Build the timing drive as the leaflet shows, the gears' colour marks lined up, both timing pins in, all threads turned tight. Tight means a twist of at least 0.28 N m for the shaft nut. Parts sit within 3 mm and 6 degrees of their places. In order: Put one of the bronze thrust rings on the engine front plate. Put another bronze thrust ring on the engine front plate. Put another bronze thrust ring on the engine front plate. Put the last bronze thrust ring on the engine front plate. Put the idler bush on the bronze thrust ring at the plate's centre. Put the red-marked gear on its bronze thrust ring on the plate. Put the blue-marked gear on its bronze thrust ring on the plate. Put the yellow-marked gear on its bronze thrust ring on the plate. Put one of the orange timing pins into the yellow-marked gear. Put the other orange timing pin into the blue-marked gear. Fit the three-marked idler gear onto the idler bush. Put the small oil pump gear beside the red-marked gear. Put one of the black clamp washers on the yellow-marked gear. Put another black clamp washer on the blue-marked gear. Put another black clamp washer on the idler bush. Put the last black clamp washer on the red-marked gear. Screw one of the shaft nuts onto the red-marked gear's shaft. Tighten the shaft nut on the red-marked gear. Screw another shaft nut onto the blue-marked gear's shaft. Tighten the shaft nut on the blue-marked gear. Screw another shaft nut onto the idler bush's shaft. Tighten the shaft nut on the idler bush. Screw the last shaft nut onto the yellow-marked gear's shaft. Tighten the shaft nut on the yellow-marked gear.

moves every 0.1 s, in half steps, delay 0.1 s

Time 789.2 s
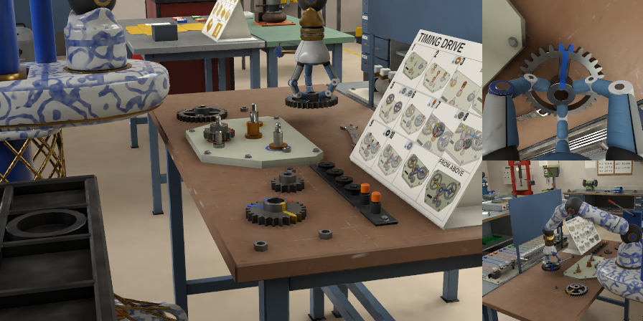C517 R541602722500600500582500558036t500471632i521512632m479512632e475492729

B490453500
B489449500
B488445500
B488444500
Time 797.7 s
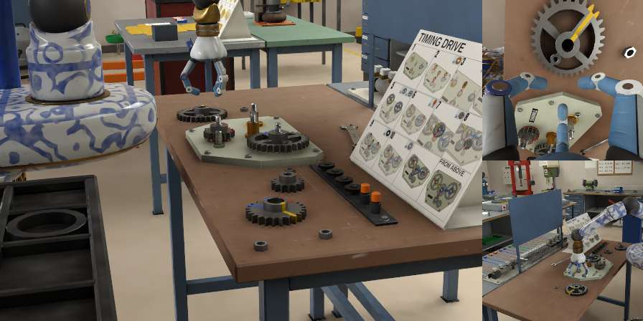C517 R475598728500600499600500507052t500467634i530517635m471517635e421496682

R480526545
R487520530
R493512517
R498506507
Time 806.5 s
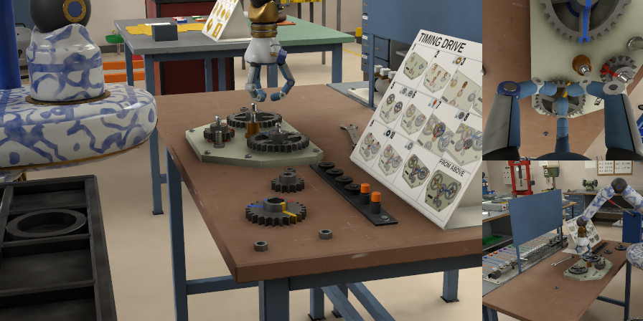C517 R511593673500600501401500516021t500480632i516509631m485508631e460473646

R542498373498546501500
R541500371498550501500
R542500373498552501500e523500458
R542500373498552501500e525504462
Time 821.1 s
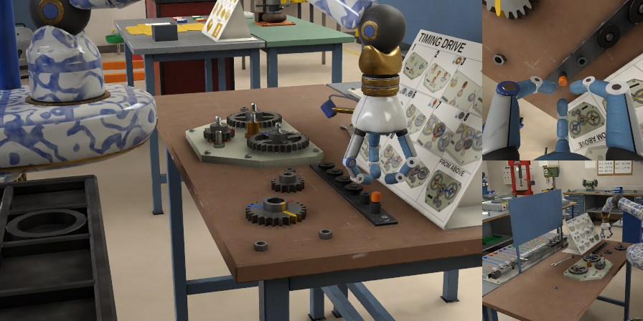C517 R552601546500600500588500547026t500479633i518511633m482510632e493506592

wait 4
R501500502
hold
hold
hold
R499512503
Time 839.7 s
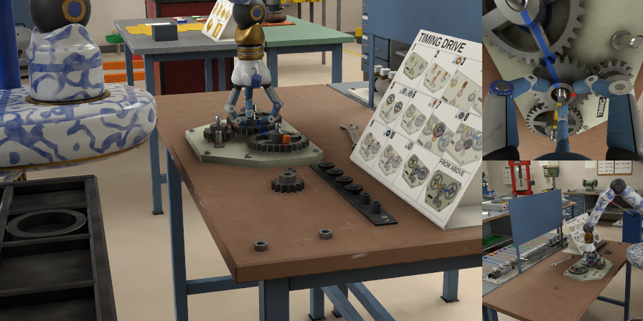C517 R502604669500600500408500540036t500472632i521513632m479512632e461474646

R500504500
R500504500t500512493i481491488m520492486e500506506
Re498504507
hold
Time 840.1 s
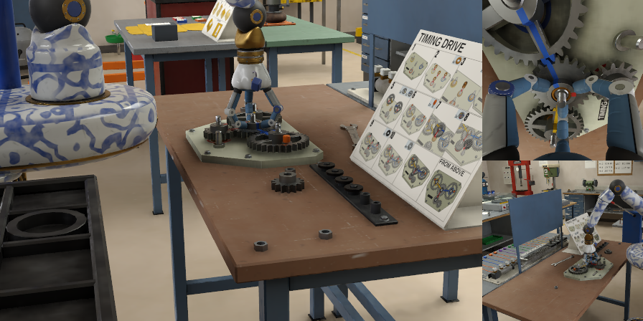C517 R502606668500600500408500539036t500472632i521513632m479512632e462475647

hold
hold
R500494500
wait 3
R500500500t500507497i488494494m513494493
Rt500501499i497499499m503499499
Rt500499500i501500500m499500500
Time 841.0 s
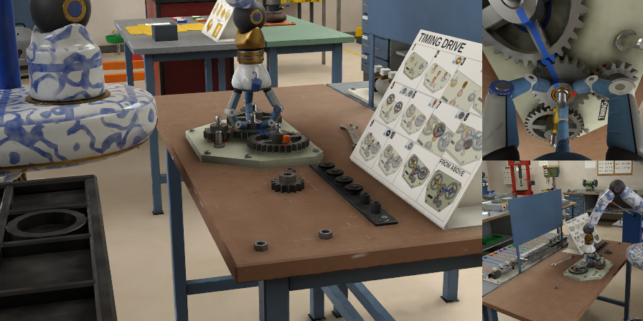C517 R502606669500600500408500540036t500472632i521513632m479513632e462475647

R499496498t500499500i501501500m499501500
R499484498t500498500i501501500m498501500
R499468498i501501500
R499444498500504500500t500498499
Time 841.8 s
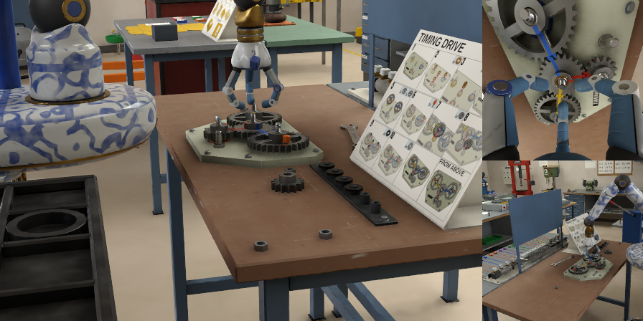C517 R502593664500600500410500544043t500469632i525515633m476515633e456467641

R524498371498518501500
R521502374498520501500
R522506371498520501500
R522512371500520500500
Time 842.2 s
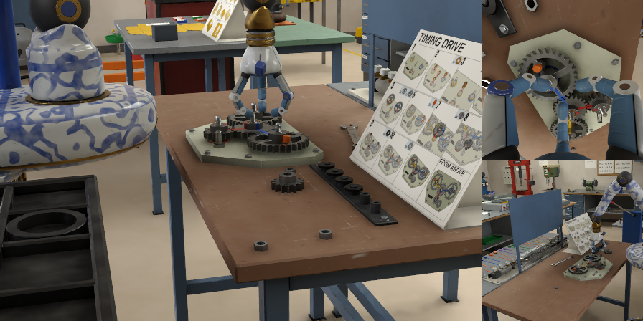C517 R507593637500600500416500555043t500470632i525515633m475515633e460464628

R524516375500522500500e532512446
R523516378498522501500t500501500
R522516382498522501500
R520520393500520500500
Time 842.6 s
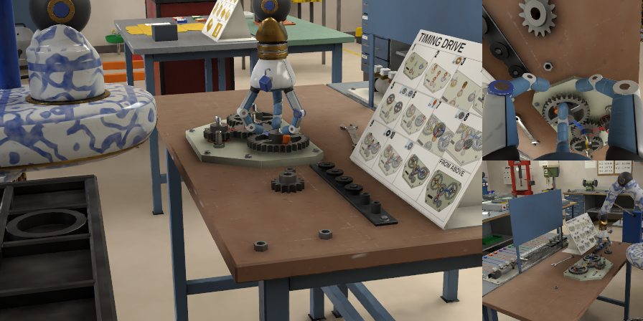C517 R512596611500600500426500567043t500470632i525515633m475515633e466466616

R516524407499520498500
R511526430497518499500
R509524448498516501500
R507520466500514500500
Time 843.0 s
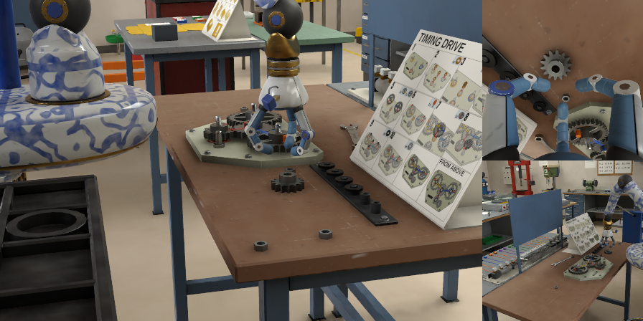C517 R516601591500600500436500577043t500471632i525515633m475515633e472471605

R503512480499512498500
R501506491
hold
hold
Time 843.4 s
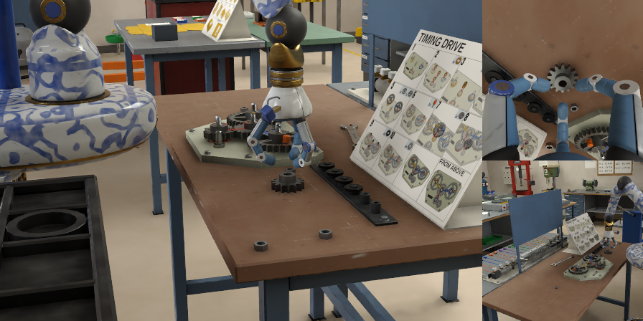C517 R517604586500600500443500582043t500471632i525515633m475515633e475473603

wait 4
R500500500
hold
hold
R501512502e508510506
R499526503
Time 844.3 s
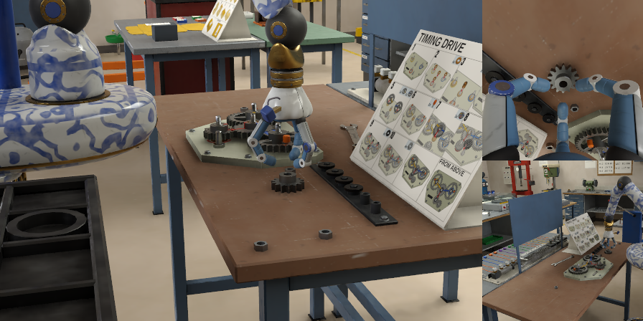C517 R517604586500600500443500582043t500471632i525515633m475515633e475473603

R498532501
R498532501t500503500i497498500m502498500
R500524500t500505500i495497500m504497500
R498516501t500505500m504497500
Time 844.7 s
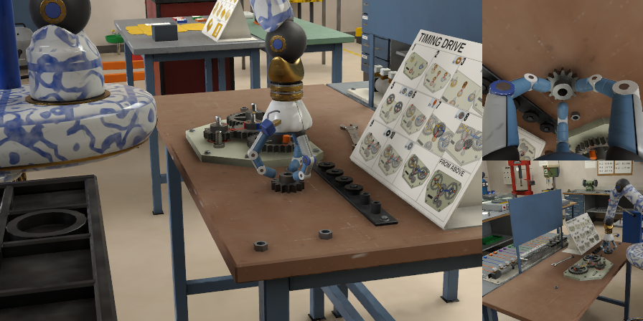C517 R517611586500600500443500582040t500473632i524514633m476514633e478477602

R500506500500502500500t500504500i495497500m504498500
Rt500503500i495497500m505498500
R500500500t500499500i495497500m505498500
Rt500497500i500500499m504497500
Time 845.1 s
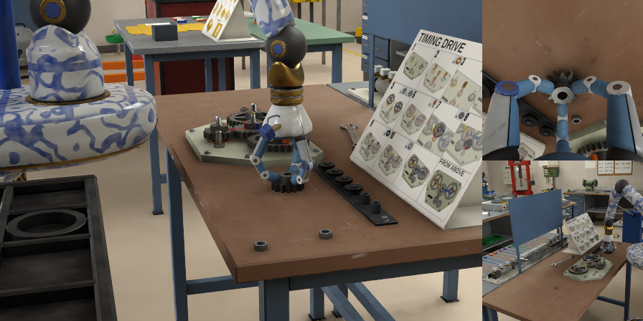C517 R517612586500600500443500582029t500477633i519511633m481511633e479479602

Rt500502499i496497497m503498498
Rt500507497i490494493m509495494
Rt500509496i487493492m511494492
hold
R500496500i489493493
R499486503500502500500
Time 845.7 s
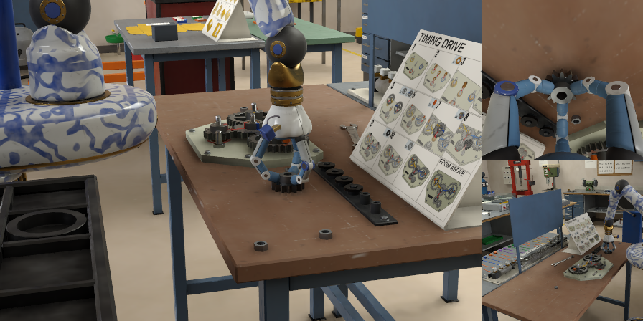C517 R517612586500600500443500582026t500477632i518511632m482509632e480479602

R494474508500504500500
R485466529500510500500m510495494
R472462554500516500500t500508495i488493492m511495493
R460466578500518500500t500509495i486492491m513494492
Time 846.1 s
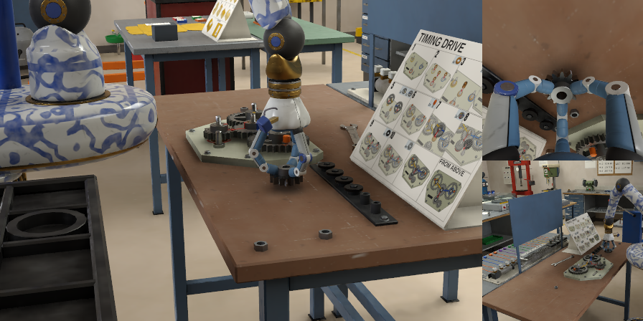C517 R515608589500600500446500584026t500477632i518510632m482509632e477475604

R450468594500520500500t500510494i485491490m514493491e458464568
R446470604500524500500i484491489m515493490e452466574
R444470607501524502500e447468572
R446470604501524502500t500510494e441472567
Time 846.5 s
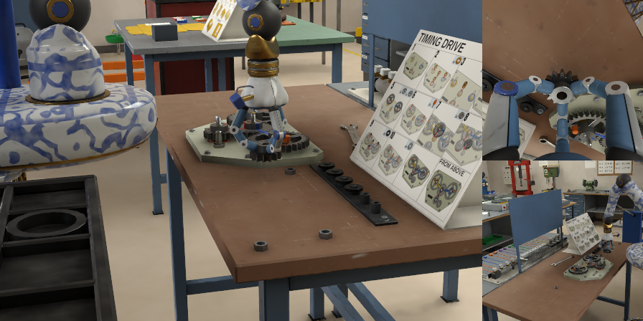C517 R506602607501600499460501592026t500477632i518511632m482510632e468467618

R446470604503526501500e435474563
R447470602502526499500e433478556
R449474596501526502500
R454484586501524502500
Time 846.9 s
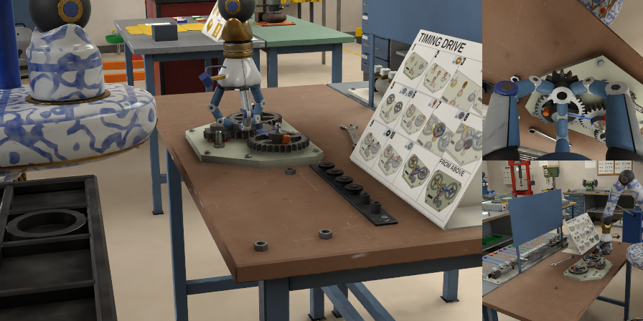C517 R494596629501600500477500597026t500478632i517511632m482510632e454461631

R461496575501524502500
R469510557501522502500
R479518543500520500500
R487516528502516499500
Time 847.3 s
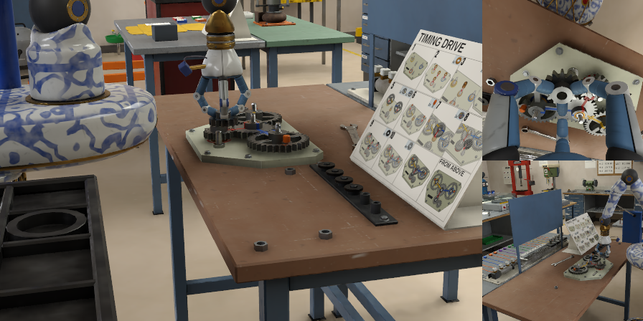C517 R485595645500600500495500600026t500478632i517511632m482510632e446461640

R491508516502514499500
R496502506
R499500503
hold
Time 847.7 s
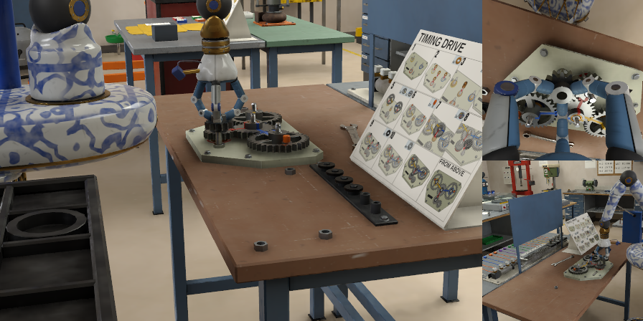C517 R483597649501600500505500600026t500478632i517511632m482510632e446462643

hold
hold
R500500500
R500504500
R499508498
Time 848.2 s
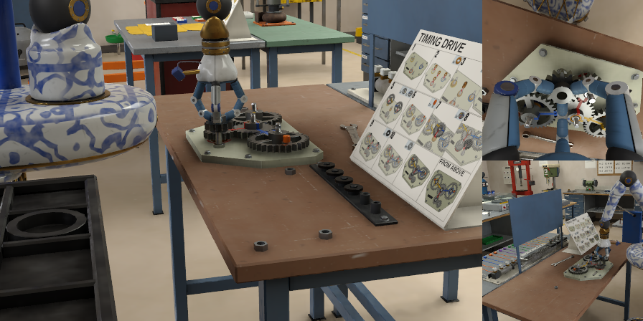C517 R483598649500600500505500600026t500478632i517511632m482510632e446463643

R499508498
R498508501501498502500
R498508501m515494491
R500510500500500500500
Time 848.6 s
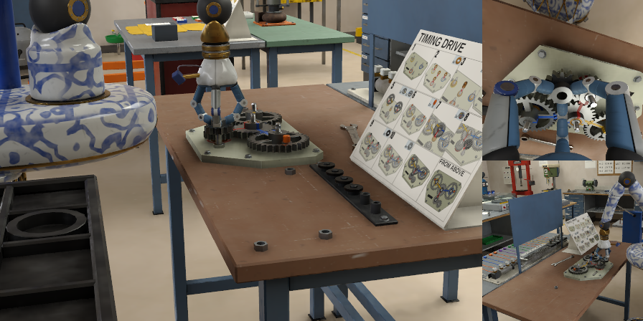C517 R483600649500600500504500600026t500477631i518511632m482510632e448464644

R503512501
R501510502
R501508502
R501508502
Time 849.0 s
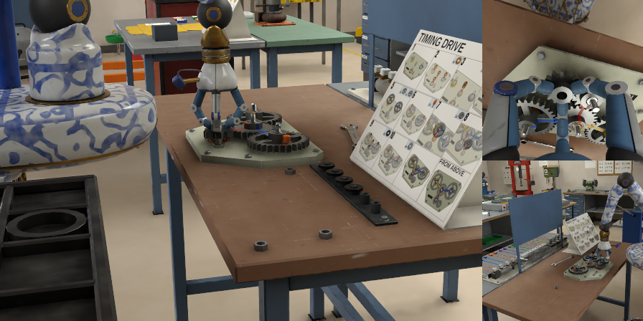C517 R483602649500600500504500600026t500477632i518510632m483510632e450465644

R501508502
R501508502
R501510502
R501510502
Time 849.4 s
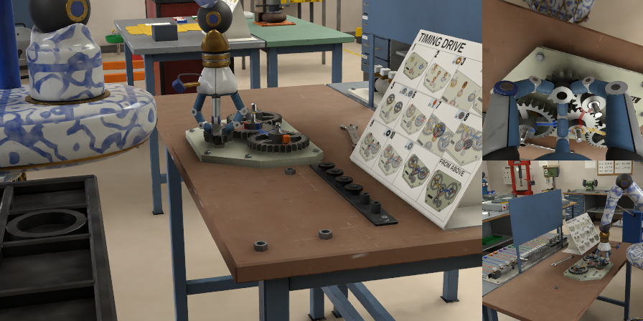C517 R483605649500600500504500600026t500477632i518510632m483510632e452466645

R501508502
R501506502
hold
hold
R500498500
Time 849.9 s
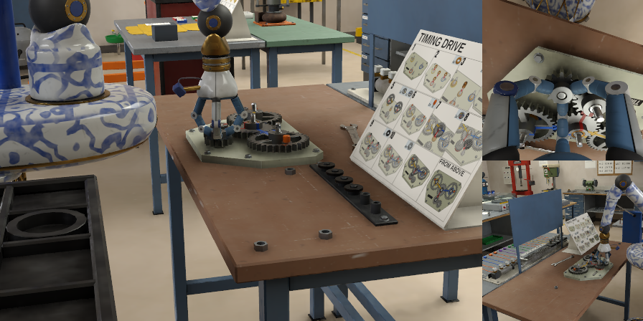C517 R483606649500600500504500600026t500477632i518510632m483510632e454468645

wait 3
Rt500509495i485493490m512494493
R501502502t500504498i493497497m505498498
Rt500499500i500500501m500500501
R501498502t500499500i501500500m499501500
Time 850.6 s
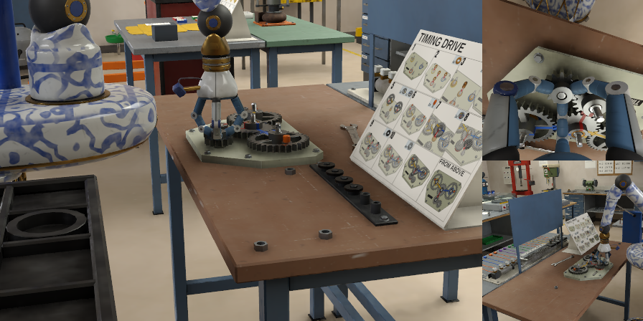C517 R483606649500600500504500600027t500477632i518511632m482510632e454468645

R500486500t500498500i502501500m499501500
R500470500t500501499i500500499m501500499
R500446500500502500500t500499499i501501499m499501499
R508432493498504501500t500493500i507504500m493504500
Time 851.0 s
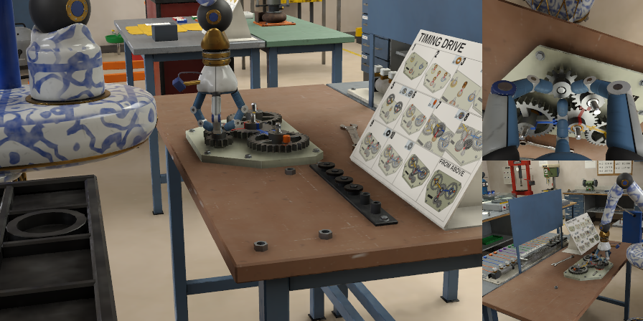C517 R483602649500600500504500600030t500475631i519511633m482510632e451466644

R545452465498508501500t500494501m492505500
R584484437500510500500
R604504421500512500500e565526481
R601508420500514500500
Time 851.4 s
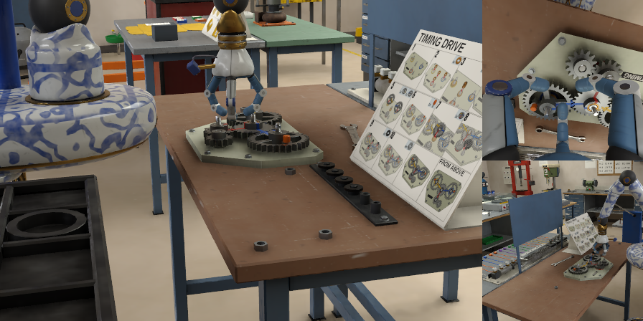C517 R495594640500600500510500599044t500469632i526515633m474515632e449462639

R598510423500514500500
R602512422499514498500
R600516422499514498500
R594522429499516498500
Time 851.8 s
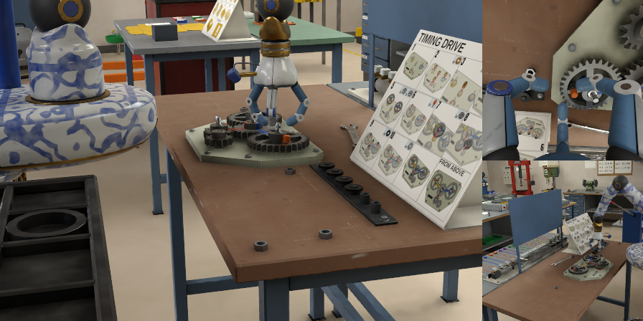C517 R516597624499600500520500598045t500469632i526515633m474515632e464470635

R582526437499516498500
R570530446499514498500e550552485
R553528458499514498500
R541528471499512498500
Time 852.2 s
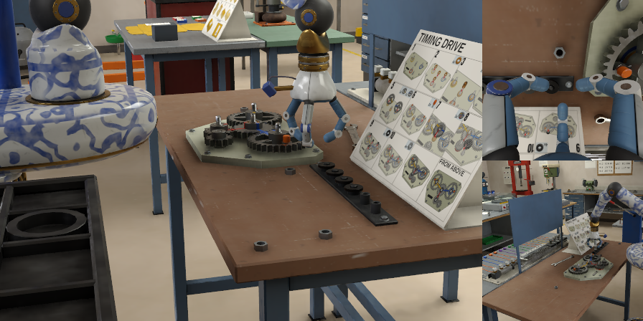C517 R532603612499600500531500595045t500469632i526515633m474515632e477481629

R526520482499510498500
R515512488499508498500
R506504494499506498500
R503502497
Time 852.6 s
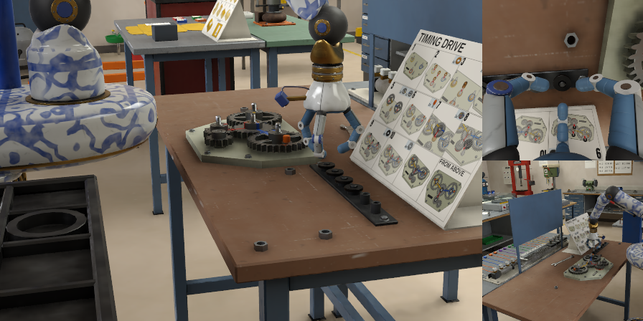C517 R537606608499600500537500593045t500469632i526515633m474515632e482487628

hold
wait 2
R501510502
R501524502
R501530502
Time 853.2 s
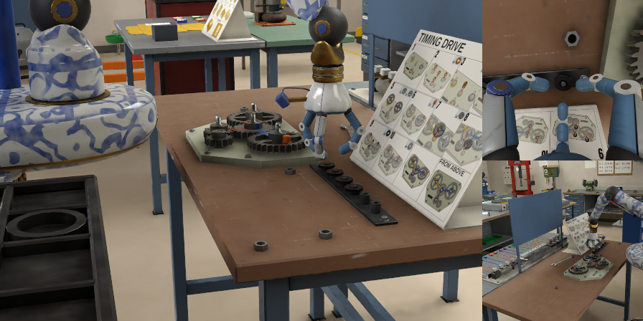C517 R538607608500600500538500592045t500469632i526515633m474515632e483488628

R498530501t500501501i497498500m502499501
R497524499t500503501i496497500m504498501
R500516500t500503500i496497500
Rt500506500i495497500m505497500
